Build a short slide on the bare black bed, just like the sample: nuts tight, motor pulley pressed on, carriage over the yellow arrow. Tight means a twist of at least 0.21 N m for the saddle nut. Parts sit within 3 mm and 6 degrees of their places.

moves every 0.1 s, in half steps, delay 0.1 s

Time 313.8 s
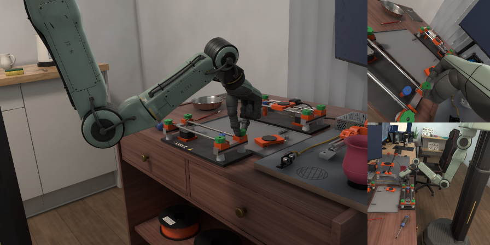C517 R537581488498600498570503571010t518535648i522577649m508552579r487549571e445560447

R501498498500534500500t506526491m500501498r500501498
R501498498498534499500
R501498498498534499500t507526491m500502498r500502499
R500498500500534500500
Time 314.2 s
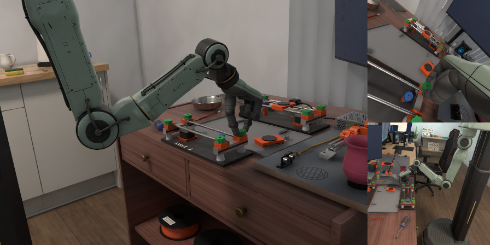C517 R537581488497600499586503551010t518535648i522577649m508553577r487550569e441560447

R500498500500534500500
R500498500500534500500
R500498500500536500500
R501498498498536499500
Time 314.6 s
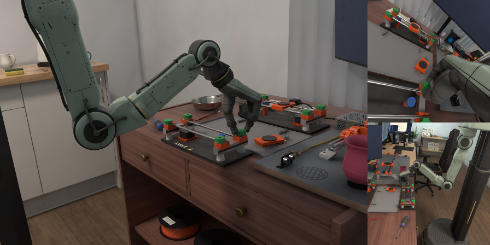C517 R537581488497600500596503527011t517535648i522577649m508554576r487552568e439560448

R501498498498534499500t509527491
R499498497500534500500
R499498497500532500500
R501498498500520500500
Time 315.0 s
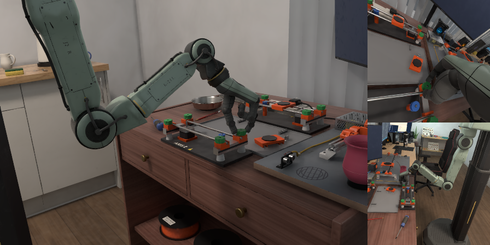C517 R537581488497600500600503501011t516535648i523577649m508554575r487552568e439560449

Rt511527491
R499498497
hold
Rt509521494i501481494
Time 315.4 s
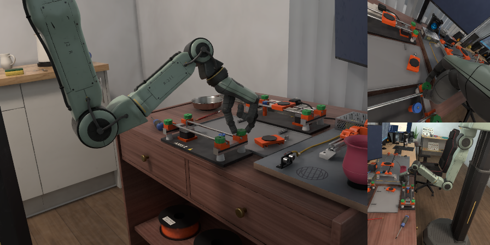C517 R538581488497600501600503493011t516535648i523577649m508554575r487552568e439560450

Rt503507498i500494498
Rt500499500i500501500
hold
Rt500499500
Ri500501500
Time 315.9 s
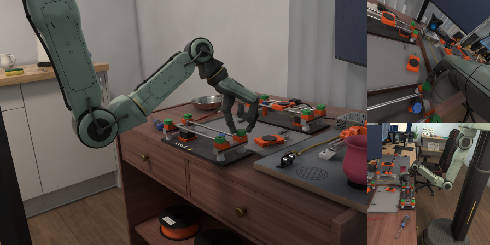C517 R538581488498600501600503493014t516533648i523579650m508554575r487552568e439560450

Rt500498500i500502500
Rt500496500i499503500
Rt500497500
Rt501497500i499502500m500499505r500498504
Rt503499500i499501500m500499507r500497507
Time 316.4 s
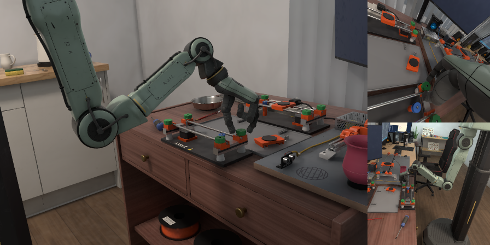C517 R537581487497600501600503493019t516530648i522582650m508554576r487552568e439560450

Ri499501500m500500507r500497508
Rm500500507r500499507
Ri499501500m500500507r500500505
Rm500500503r500500503
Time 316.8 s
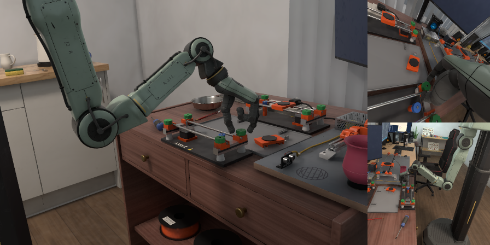C517 R537581487497600501600503493020t519529648i521583650m508553585r487549577e439560450

R500496500m500500503
R502478501499496502500r500500501
R505462503499490502500t501501500m500499502
R524468514500474500500t501504500i500496500
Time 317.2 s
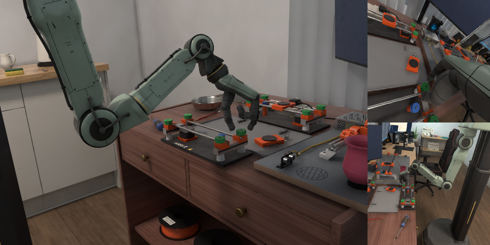C517 R538578488497600500600503495020t519529648i520584650m508553589r487549579e440560450

R544482525501456498500m500500501
R551500528501448498500i500496500
R550512529501444498500t500502500
R550518529501444498500t500508498i501492498m500500497r500500497
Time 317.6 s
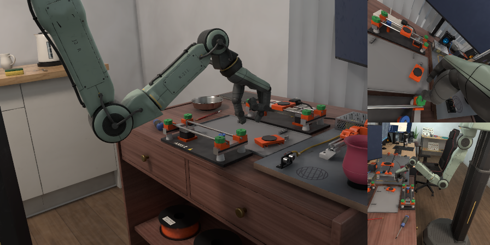C517 R547575493497600499596503528014t520533648i520580650m508552589r487549580e449558452

R551518528503444499500t500500501i500499500m499500500r500499500
R551518528503444499500t500503499i500496499m500500499r500500499
R553518529504442498500t499496501i499503501m500500502r500500502
R552518530502442497500t500498501
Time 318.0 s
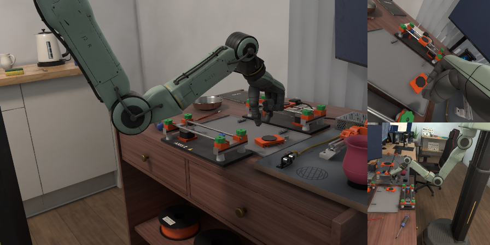C517 R558579499498600499575502566009t520536648i521577649m508552588r487548579e461554454

R550516529501444498500t500497501
R547516527503448499500
R546516524503450499500
R540514522503454499500
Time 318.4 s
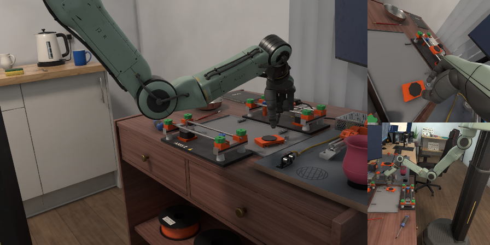C517 R569583505499600499542501591013t519533649i520579650m508552590r487549580e478546456

R537512520501460498500
R534512518501464498500
R529516517501468498500
R523526513501474498500
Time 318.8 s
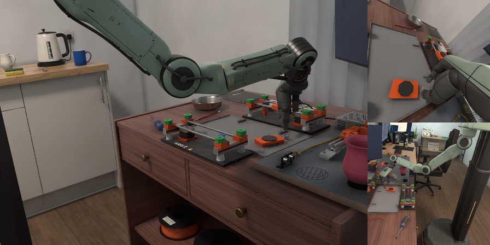C517 R577586510500600499513501599013t519533649i520579650m508552590r487549580e494534459

R513522509501484498500
hold
R500500500
hold
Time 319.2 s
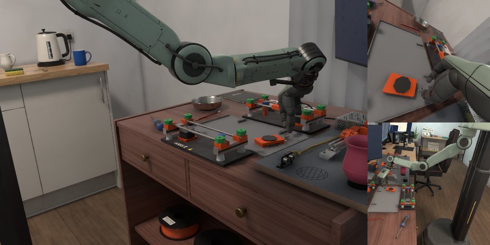C517 R580590511500600500503500600013t519533649i520579650m508552590r487549580e501527461

hold
R500510500
R500526500t500501500
R500534500t500502500
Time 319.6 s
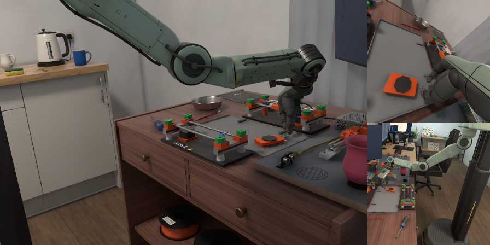C517 R580591511500600500503500600013t519533649i520579650m508552590r487549580e500527461

R500532500t500506499i500496499m500500499r500500499
R500522500t500501500i500499500m499500500r500499500
Rt500502500i500498500m499500500r500500499
Rt500505499i500496499m500500498r500500498
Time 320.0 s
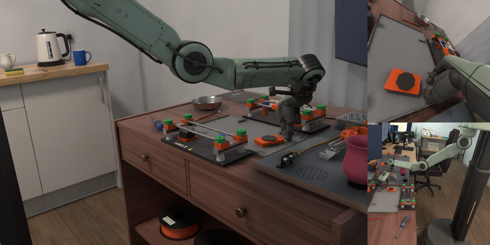C517 R580597511500600500503500600009t520536648i521577650m508552589r487548580e501526461

Rt500501500i500499500m500500501r500501500
Rt500503500i500497500r500500501
Rt500502501
Ri500497501
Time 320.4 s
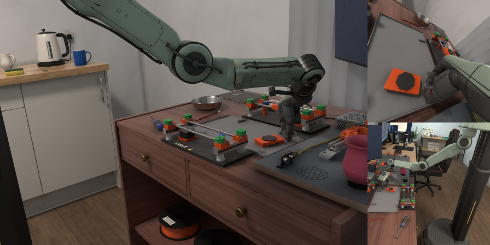C517 R580597511500600500503500600006t520539648i521575650m508552590r487549579e501526461

Rt500501500i500499500
Rt500506498i501495498m500500498r500500499
Rt501512496i502488496m500499496r500500496
Rt502517494i503484494
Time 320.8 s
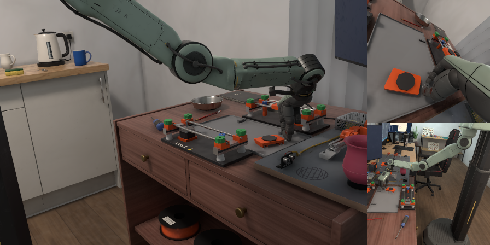C517 R580597511500600500503500600003t519540649i521573650m508552589r487548579e501526461

Ri502485495m500500496r500500496
Rt502516495i502485495m500500496r500500497
Rr500500497
Rm500500496r500500497
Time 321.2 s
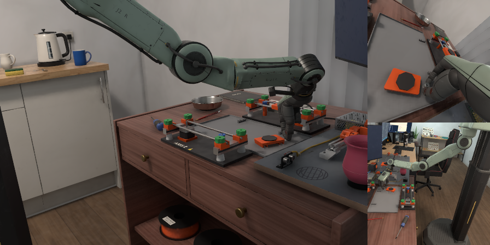C517 R580597511500600500503500600001t519542648i521573649m508552584r487549574e501526461

Rm500500496r500501497
R497494501
R492472502502498501500m500500496r500501497
R481456504
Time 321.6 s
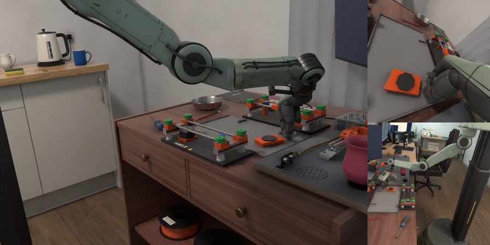C517 R579596511500600500503500600001t519542648i521573649m508552580r487549571e501527461

R459462506500498500500
R438476509t503516495m500501498r500501498
R424484512499496502500
R413486514499494502500
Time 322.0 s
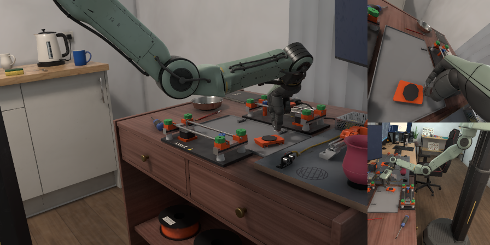C517 R569588513501600500501500600002t519542648i521573649m508553577r487550568e492535460

R403486514499494502500
R397486517499494502500
R397484517501494503500
R395486516501494503500
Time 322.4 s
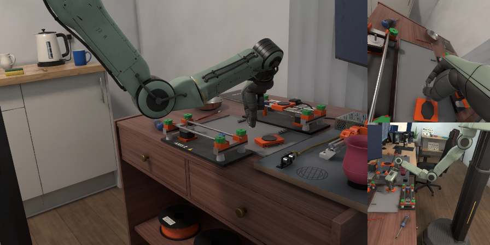C517 R548585516501600500497500600002t519542648i521573649m508553576r487551568e476547459

R395486516499494502500
R395484516499494502500
R397484517501494503500
R397486517501494503500
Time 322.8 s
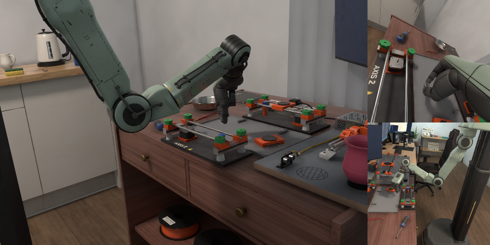C517 R525581520502600500493500600002t519542648i521573649m508553576r487551568e460554458

R401486515
R412486513501496503500
R430490511501496503500
R454494507
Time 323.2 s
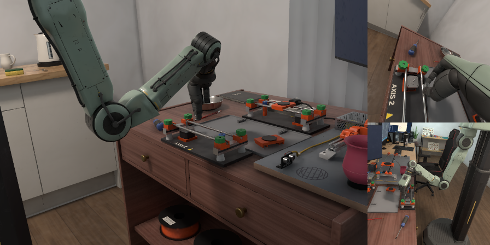C517 R505578523501600500490500599002t519542648i521573649m508553576r487551568e447559455

R469496506499498502500
R475496505499498502500
R476498503501498503500
R487498501
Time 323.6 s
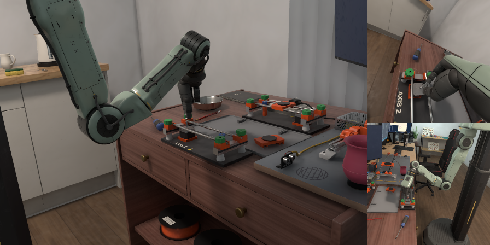C517 R498577524501600500488500599002t519542648i521573649m508553576r487551568e443559453

hold
hold
hold
R500504500
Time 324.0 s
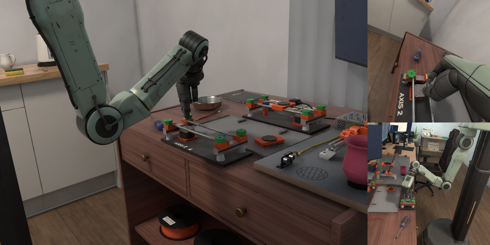C517 R497577524500600500488500599002t519542648i521573649m508553576r487551568e442560453

R501508498
R502510497498500499500
R501510498
R500510500
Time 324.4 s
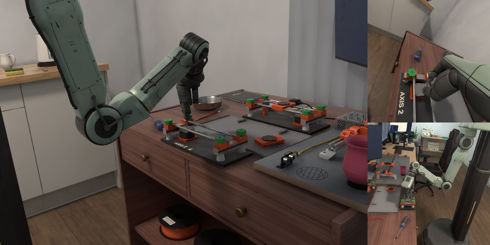C517 R497578524500600499488501599002t519542648i521573649m508553576r487551568e441560453

R500510500
R500510500
R500510500
R500510500t504516495m500501500r500501500
